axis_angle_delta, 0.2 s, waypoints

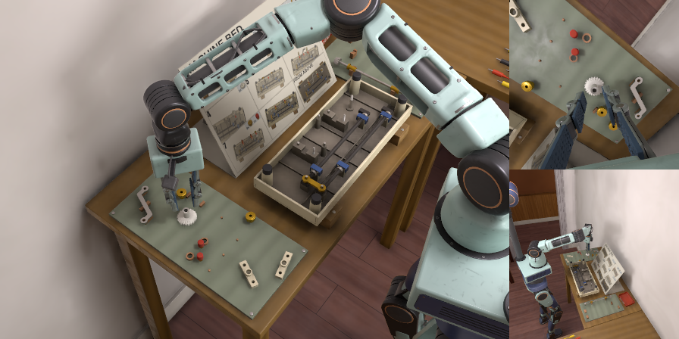R 581 78 73, 0 0 -100, 79 61 0, 31. Base. Camera 160 663 1093, 25 -56 -79, -92 -40 -1

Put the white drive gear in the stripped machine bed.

position: 0.1 0.0 -0.5; rotation: 0.14 -0.66 0.74 0.9
base: 0.0 0.0 0.0
